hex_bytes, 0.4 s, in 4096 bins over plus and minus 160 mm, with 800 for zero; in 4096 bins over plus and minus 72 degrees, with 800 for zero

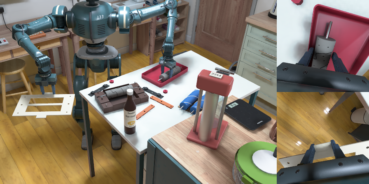R -499 991 1391, 0 100 -1, 100 0 6, 49. L 211 1061 1731, 0 100 -1, -72 1 69, 59. Base. Camera 1099, 1 57 82, 100 -2 0

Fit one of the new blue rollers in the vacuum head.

800800800800800800A4F8227CC55E80080080077D800800800
